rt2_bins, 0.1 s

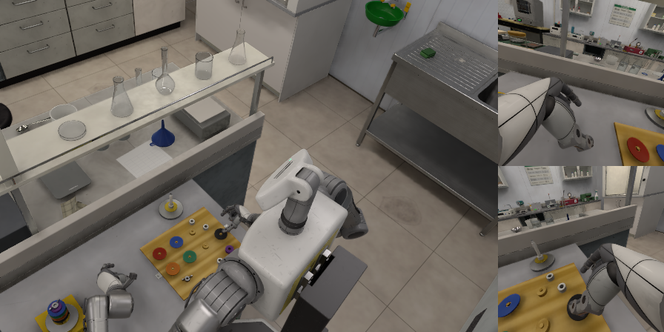R 400 -199 78, 48 45 -75, 68 -73 0, 42, tips 12 11 134, 16 91 136, 7 47 80, -11 43 71. L 519 232 99, 22 -68 -70, -95 -31 0, 45, tips 12 -9 134, 16 -93 136, 7 -47 81, -11 -43 72. Camera -155 612 1523, 35 -58 -74, -77 -63 13

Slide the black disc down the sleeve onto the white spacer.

0 123 128 121 128 128 128 151 128 128 128 128 128 128 128 128 128 128 128 128 128 128 128 128 128 128 146 128 128 128 128 128 128 128 128 128 128 128 128
